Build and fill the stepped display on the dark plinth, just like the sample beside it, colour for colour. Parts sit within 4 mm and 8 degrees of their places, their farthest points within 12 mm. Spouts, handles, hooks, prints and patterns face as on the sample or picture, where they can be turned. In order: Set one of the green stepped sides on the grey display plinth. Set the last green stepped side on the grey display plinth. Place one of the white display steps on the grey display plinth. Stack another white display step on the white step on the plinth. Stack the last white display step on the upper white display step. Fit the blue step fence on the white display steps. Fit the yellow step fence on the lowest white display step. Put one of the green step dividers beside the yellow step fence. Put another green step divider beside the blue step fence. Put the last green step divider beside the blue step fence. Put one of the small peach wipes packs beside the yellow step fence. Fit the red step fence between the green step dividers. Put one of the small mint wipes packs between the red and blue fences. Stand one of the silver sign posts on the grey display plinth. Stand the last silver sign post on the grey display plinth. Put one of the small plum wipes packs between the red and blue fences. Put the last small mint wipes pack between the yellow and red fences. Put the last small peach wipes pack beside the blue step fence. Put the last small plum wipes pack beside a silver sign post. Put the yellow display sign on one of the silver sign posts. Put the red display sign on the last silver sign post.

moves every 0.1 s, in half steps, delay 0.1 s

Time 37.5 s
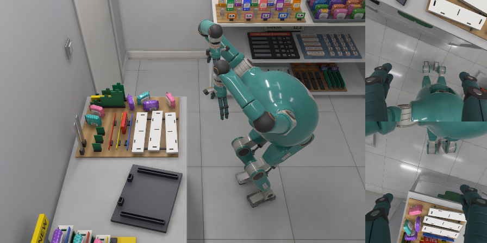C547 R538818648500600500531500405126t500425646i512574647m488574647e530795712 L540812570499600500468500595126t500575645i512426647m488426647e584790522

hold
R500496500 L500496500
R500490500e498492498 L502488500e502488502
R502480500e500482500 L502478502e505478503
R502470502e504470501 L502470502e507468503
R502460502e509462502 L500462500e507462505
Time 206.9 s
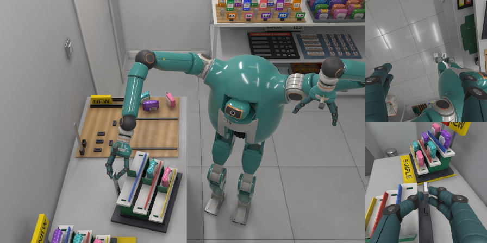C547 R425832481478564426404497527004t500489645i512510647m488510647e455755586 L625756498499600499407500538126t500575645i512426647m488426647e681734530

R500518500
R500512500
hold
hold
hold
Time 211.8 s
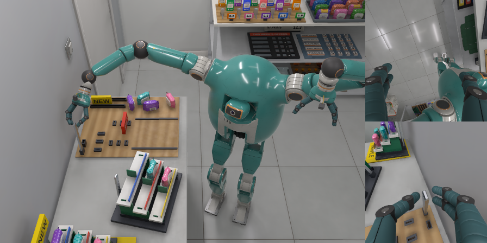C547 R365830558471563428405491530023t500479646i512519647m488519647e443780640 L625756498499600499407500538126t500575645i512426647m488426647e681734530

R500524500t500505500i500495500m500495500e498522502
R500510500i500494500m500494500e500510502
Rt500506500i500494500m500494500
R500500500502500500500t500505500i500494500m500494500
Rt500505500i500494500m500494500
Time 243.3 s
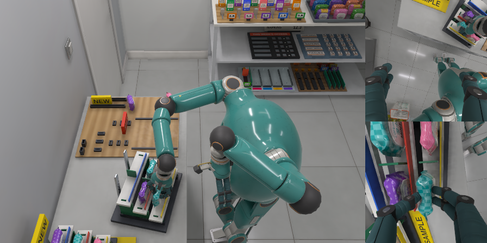C547 R470846468480598505595520477018t500483645i512518647m488518647e478785540 L526756419499600500476500597126t500575645i512426647m488426647e586734393

R500504500
hold
hold
R504502499
R506506501
R506516501
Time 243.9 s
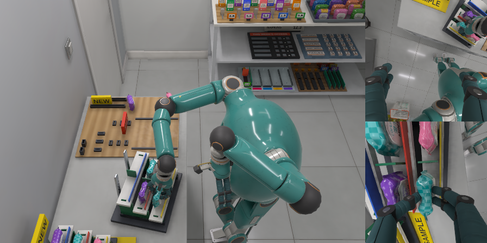C547 R471848468480598505595520477018t500483645i512518647m488518647e478786540 L526756419499600500476500597126t500575645i512426647m488426647e586734393

R502522500
R502526500
R500526500
R500524500
R500518500
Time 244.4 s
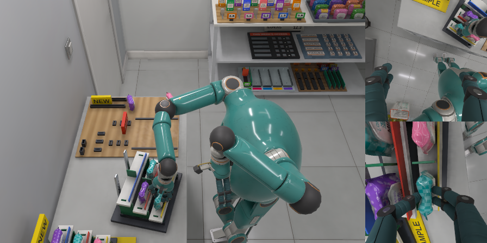C547 R472854468481598505595520477018t500483645i512518647m488518647e478790540 L526756419499600500476500597126t500575645i512426647m488426647e586734393

R500510500
R500504500
hold
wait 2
Rt500499500i500500499m500500499
Rt500495501i500504500m500504500
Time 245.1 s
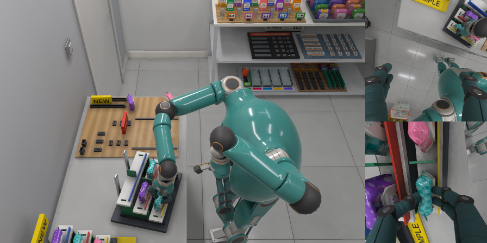C547 R472856468480598504595520477018t500483645i512518647m488517647e478791540 L526756419499600500476500597126t500575645i512426647m488426647e586734393

Rt500492500i500506500m500507500
Rt500493500i500506500
hold
R500498500i500502500
R500490500
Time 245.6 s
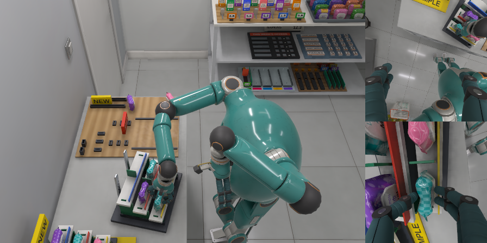C547 R472856468480598504595520477032t500475645i512524646m488524646e478791540 L526756419499600500476500597126t500575645i512426647m488426647e586734393

R500478500
R500458500
R500440502t500497500i500503500m500503500
R501430506e498456509
R502432516500506498500m500503500e497456515
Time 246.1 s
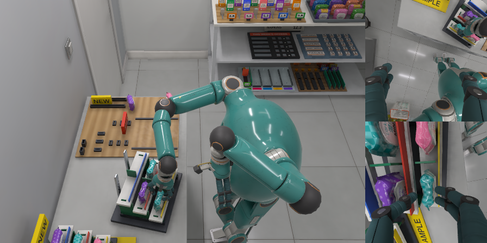C547 R471847468480598504595520477034t500474645i512525646m488525646e478787540 L526756419499600500476500597126t500575645i512426647m488426647e586734393

R503446540500516498500
R501464567500526500500
R501484596500538500500
R503494616500546500500
R503500622502548502500
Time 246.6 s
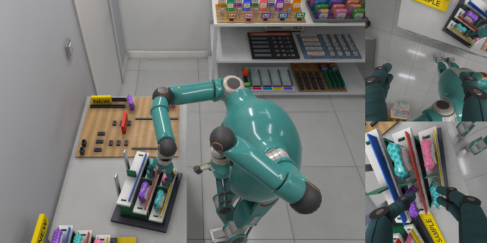C547 R472835483482598507589520459039t500471645i512527646m488528646e474779553 L526756419499600500476500597126t500575645i512426647m488426647e586734393

R501502625502548502500e497472605
R499506623502550500500e504468610
R493508623500550500500e510486608
R480518621502550500500e516504607
R467518618502550500500e525504601
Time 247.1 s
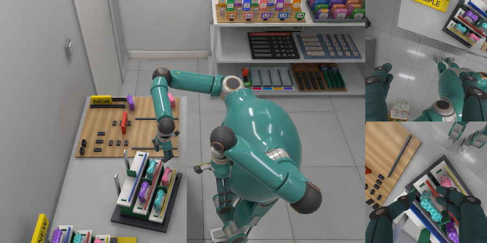C547 R472836517486598515561521423039t500471645i512527646m488528646e474775583 L526756419499600500476500597126t500575645i512426647m488426647e586734393

R462520615502550500500
R462522615502548500500
R465522617502546500500
R471520619500544500500
R482520623500542500500
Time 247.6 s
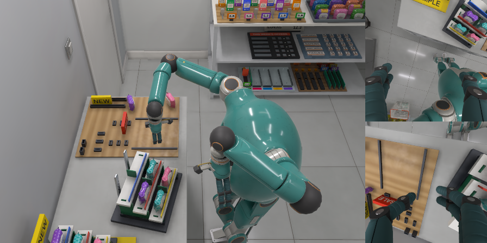C547 R463842550495598521520522404039t500471645i512527646m488528646e483777610 L526756419499600500476500597126t500575645i512426647m488426647e586734393

R491518623502540500500
R501518623502540500500
R509520623500540500500
R517520623502542500500
R527520619502544500500
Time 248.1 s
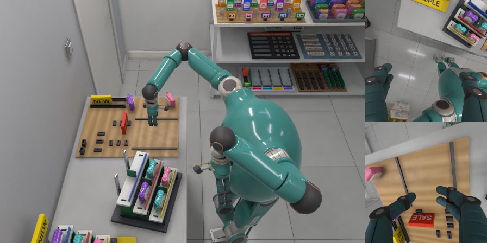C547 R462847584504598521481522404039t500471645i512527646m488528646e501775632 L526756419499600500476500597126t500575645i512426647m488426647e586734393

R536520617502544500500
R542522616502544500500
R544522613500548500500
R542524614500550500500
R530524616502548500500
